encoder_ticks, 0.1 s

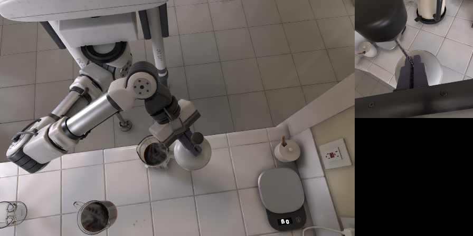R joints 39 100 -43 134 -93 93 -119, 581 214 300, 60 45 -66, 60 -80 1, 3. Torso joints 635. Camera 685 155 924, -29 4 -96, 13 99 0
2487,3191,1557,3572,994,3105,692,3,635

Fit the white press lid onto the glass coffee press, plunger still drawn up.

2538,3118,1614,3591,1058,3098,573,0,635
